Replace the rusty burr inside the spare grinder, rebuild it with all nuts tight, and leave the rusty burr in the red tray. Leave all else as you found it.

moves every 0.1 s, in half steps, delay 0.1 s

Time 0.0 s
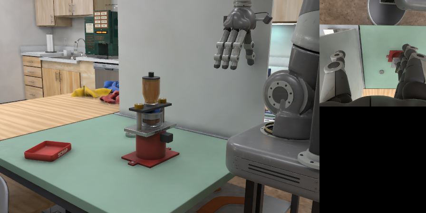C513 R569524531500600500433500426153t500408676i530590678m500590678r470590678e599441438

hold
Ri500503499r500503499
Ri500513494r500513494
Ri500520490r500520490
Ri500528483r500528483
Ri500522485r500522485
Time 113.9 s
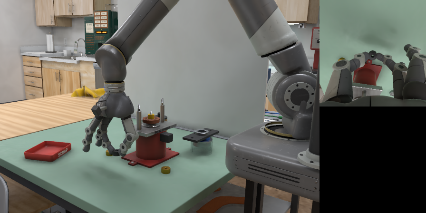C513 R468590485501600500415501553018t500478675i530594676m500519677r470594676e538452461

R501552502501512502500t500513496m500478491
R503526501t500504499m500492498
R503508501t500499500m500501500
Rt500498500m500502500
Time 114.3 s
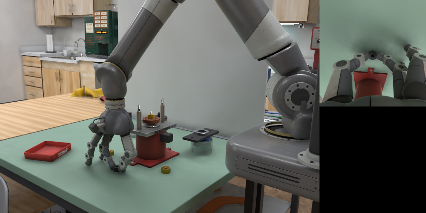C513 R468599485501600500421501561019t500477675i530594676m500520678r470594676e530457462

Rt500497500m500503500
Rt500496500m500503500
Rt500493500i500514493m500507500r500514493
Rt500495500i500517491r500517491
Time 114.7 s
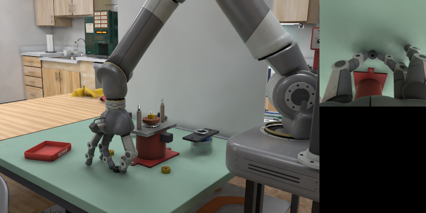C513 R468599485500600500421500561027t500474675i530594676m500523678r470594676e530457462

Ri500521488r500521488
Ri500515490r500517488
Rt500499501i500512491r500513490
Ri500509493r500506495
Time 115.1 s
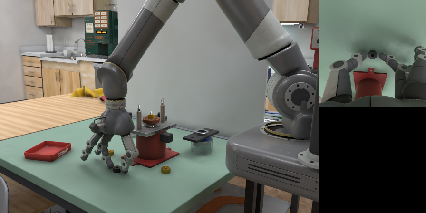C513 R468599485500600500421500561036t500470675i530617663m500529678r470618663e530457462

Rr500503497
Rr500505496
hold
R500494500
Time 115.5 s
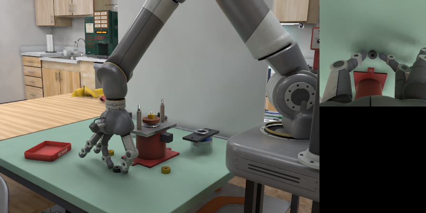C513 R468599485500600500421500561037t500469676i530625657m500529678r470623659e530457462

R501470502
R503442505500502500500t500496500m500504500
R514416518t500488500m500512500
R525400530t500485500m500515500
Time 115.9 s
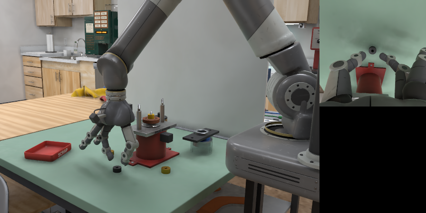C513 R469590486500600500421500561040t500467676i530624657m500531678r470624657e534454461

R537398544500502500500
R546404557
R555414566499502498500
R558420571
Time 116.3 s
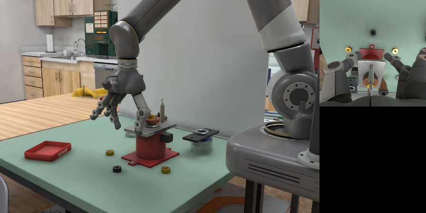C513 R478568496499600500422499562066t500455676i530624657m500544678r470624657e551446460

R562430574499502498500
R561444572
R550468560
R533488541501502497500
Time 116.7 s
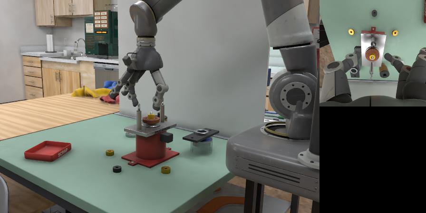C513 R491554512499600500422500563067t500454676i530624657m500544678r470624657e563442461

R516500521
hold
hold
hold
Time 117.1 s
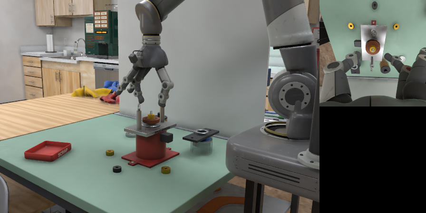C513 R494554516500600500423500564067t500454676i530624657m500544678r470624657e565442462

R500520500
R500540500
R500550500
R500548500
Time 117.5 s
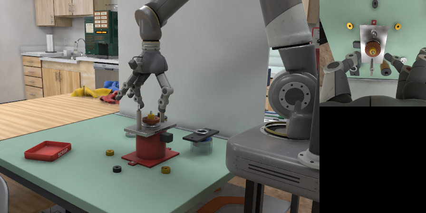C513 R494560516501600500423501564067t500454676i530624657m500544678r470624657e563443463

R502544499
R501536502t500504500m500496500
R500520500t500512500m500488500
R500506500m500488500
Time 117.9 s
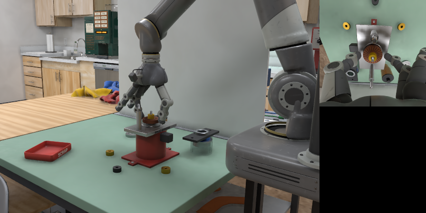C513 R494569516501600500423501564064t500455676i530624657m500543678r470624657e558444465

Rt500504499m500495499r500499500
Rt500510497i500497502m500484496r500496503
Rt500520494i500494505m500469490r500493506
Rt500525492i500492506m500462486r500492506
